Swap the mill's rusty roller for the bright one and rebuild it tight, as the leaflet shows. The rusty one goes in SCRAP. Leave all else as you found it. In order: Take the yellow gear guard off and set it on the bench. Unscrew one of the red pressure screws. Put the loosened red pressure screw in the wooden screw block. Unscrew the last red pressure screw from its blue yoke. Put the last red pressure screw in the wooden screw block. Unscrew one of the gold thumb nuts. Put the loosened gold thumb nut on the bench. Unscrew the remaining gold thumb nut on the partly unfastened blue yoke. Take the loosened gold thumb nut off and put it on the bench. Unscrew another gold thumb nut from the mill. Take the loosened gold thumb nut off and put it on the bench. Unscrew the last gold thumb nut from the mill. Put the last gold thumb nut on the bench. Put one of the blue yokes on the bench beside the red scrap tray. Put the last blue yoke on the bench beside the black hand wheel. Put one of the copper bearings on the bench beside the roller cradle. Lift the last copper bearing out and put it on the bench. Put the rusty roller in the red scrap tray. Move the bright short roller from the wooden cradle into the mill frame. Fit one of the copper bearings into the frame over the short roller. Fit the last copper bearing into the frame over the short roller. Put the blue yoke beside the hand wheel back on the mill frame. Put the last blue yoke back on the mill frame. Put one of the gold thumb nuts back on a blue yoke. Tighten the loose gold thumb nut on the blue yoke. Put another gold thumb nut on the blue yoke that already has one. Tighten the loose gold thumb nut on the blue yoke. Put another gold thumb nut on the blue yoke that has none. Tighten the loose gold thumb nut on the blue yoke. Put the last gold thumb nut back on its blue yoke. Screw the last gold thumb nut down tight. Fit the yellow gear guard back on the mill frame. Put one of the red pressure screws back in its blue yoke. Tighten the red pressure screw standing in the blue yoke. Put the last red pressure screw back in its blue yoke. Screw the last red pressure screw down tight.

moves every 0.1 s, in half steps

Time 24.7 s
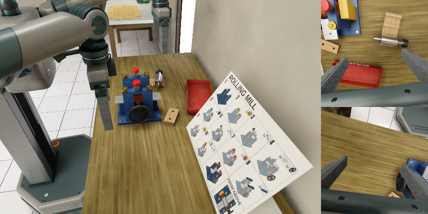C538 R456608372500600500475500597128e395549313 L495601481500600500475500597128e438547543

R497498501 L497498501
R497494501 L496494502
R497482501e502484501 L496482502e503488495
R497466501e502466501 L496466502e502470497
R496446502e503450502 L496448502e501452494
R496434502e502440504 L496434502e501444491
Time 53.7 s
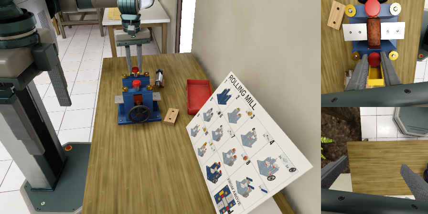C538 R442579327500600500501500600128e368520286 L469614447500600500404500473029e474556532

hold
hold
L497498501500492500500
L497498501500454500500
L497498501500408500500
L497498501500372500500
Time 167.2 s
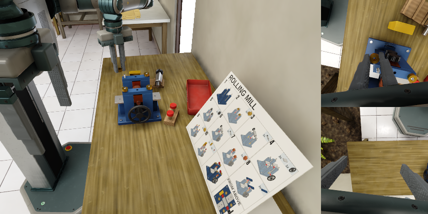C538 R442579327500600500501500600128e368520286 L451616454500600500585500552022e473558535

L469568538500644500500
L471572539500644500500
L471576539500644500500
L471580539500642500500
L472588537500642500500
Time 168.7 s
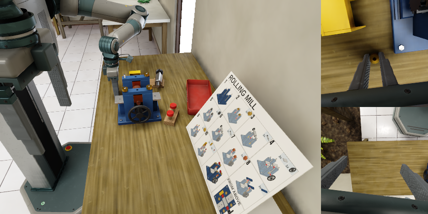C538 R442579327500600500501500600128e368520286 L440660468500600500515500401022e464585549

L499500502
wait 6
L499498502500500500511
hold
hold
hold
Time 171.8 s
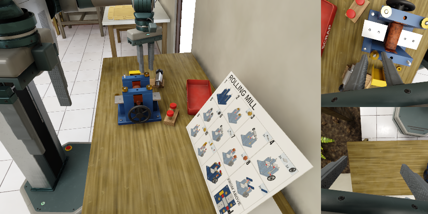C538 R442579327500600500501500600128e368520286 L481614449500600500415500448033e473553533

L499542502
hold
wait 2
L496500502
hold
hold
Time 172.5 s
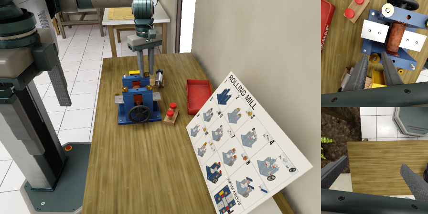C538 R442579327500600500501500600128e368520286 L481619449500600500415500448033e473557534

hold
L499498502500500500479
L499498502500496500500e501492498
L497498501500478500500
L499498502500454500500
L499498502500418500500
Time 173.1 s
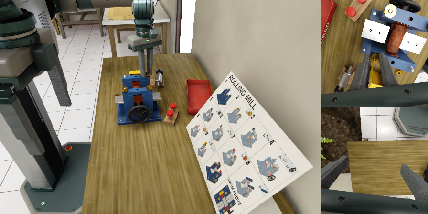C538 R442579327500600500501500600128e367520286 L481619449500600500420500440022e473556534

L499498502500388500500
L499498502500368500500
L499498502500360500500
L499498502500358500500
L499498502500356500500e500498500
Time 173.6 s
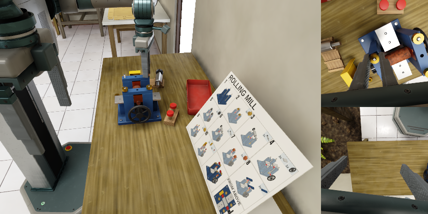C538 R442579327500600500501500600128e368520286 L481619449500600500484500401022e473557534

L499498502500356500500
L499498502500356500500
L499498502500358500500
L499498502500358500500e501494498
L499498502500358500500
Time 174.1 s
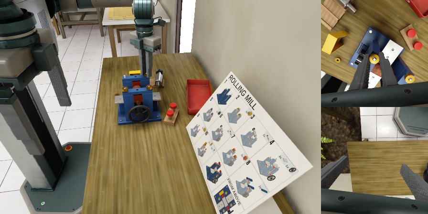C538 R442579327500600500501500600128e368520286 L481619449500600500581500442022e473556534

L499498502500356500500
L499498502500356500500
L499498502500356500500
L499498502500358500500
L499498502500358500500
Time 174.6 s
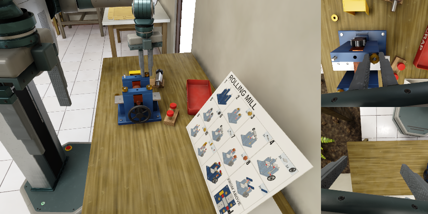C538 R442579327500600500501500600128e368520286 L481619449500600500596500529022e473556534

L499498502500358500500e501494498
L499498502500356500500
L499498502500356500500
L499498502500358500505
L499498502500358500500
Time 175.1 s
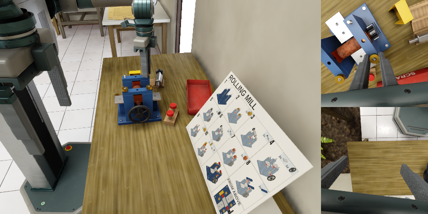C538 R442579327500600500501500600128e368520286 L481619449500600500517500599022e473555534

L499498502500358500500
L499498502500356500500e502496497
L497498501500356500500
L497498501500358500500
L497498501500366500500
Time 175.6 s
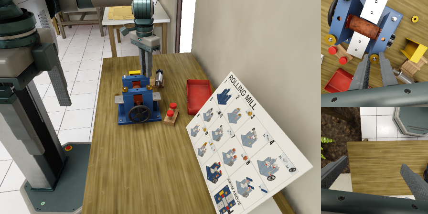C538 R442579327500600500501500600128e368520286 L481619449500600500426500567022e473555534

L497498501500402500500
hold
hold
hold
hold
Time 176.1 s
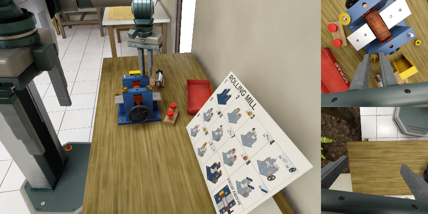C538 R442579327500600500501500600128e368520286 L481619449500600500404500530022e473555534

hold
L499498502500546500510
L499498502500592500509e502498501
L499498502500628500500
L498498503500640500500
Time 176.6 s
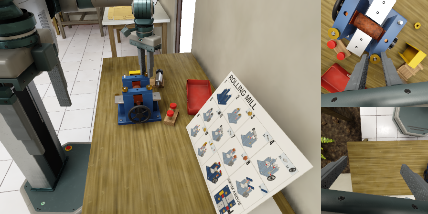C538 R442579327500600500501500600128e368520286 L481619449500600500429500571031e473555534

L496498502500644500500
L496498502500646500500
L496498502500646500500e501498498
L499498502500646500500
L499498502500646500500
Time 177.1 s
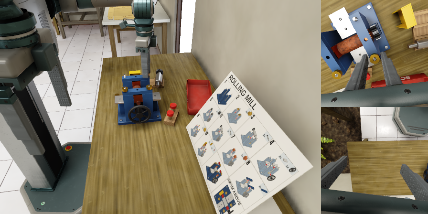C538 R442579327500600500501500600128e368520286 L481619449500600500524500597031e473555534

L499498502500646500500
L498498503500646500500
L496500502500646500500
L497500501500646500500e501498498
L497498501500646500500
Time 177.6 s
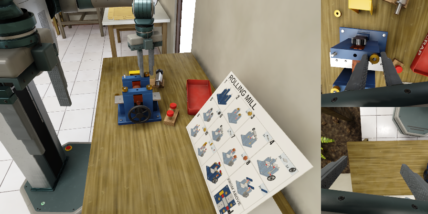C538 R442579327500600500501500600128e368520286 L481619449500600500592500539031e473556534

L499498502501646498500
L499498502501646498500
L498498503498646499500
L498498503500644500500
L498498503500644500500
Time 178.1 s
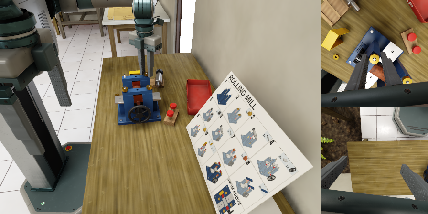C538 R442579327500600500501500600128e368520286 L481619449500600500575500434031e473556534

L497498501500646500500e501498498
L497498501500646500500
L497498501500646500500
L499498502500646500500
L499498502500646500500
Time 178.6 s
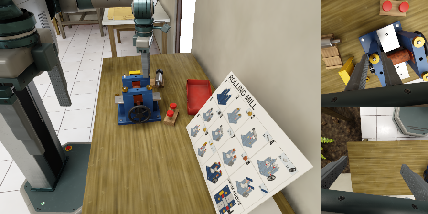C538 R442579327500600500501500600128e368520286 L481619449500600501481501402031e473556533

L499498502500646500500e501498498
L498498503499640502500
L496498502499616502500
L498498503500584500500
L499498502498550499500
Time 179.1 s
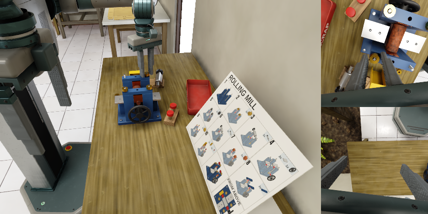C538 R442579327500600500501500600128e367520286 L481619449500600501415500448031e473556534

hold
hold
L497500501500502500487
hold
hold
hold
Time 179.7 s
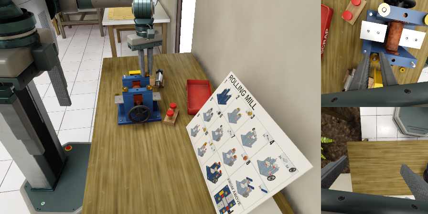C538 R442579327500600500501500600128e367520286 L481619449500600500411500454022e473556534

L498500503500492500494
L498500503500452500500
L498498503500408500500
L499498502500372500500e501494498
L499498502500358500500
